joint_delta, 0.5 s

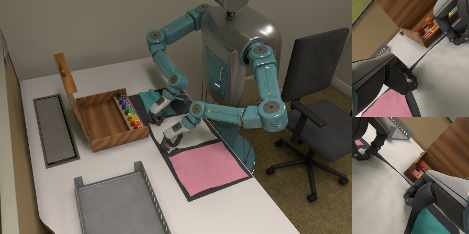R joints 88 -4 -101 88 -143 80 -82, 502 110 15, 1 4 -100, 100 7 2, 0, tips 13 38 121, 21 43 123, 4 51 121. L joints 84 67 -97 122 34 -54 72, 506 267 16, 1 -4 -100, -100 7 -2, 6, tips 16 -32 122, 20 -42 122, 4 -64 124. Torso joints 200. Base. Camera 917 1073 955, -35 -67 -65, -90 42 5

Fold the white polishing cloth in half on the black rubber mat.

R498498498494499497499500t502502503i500504502m500498504 L494497498495494505504494t502473491i498515492m500513497
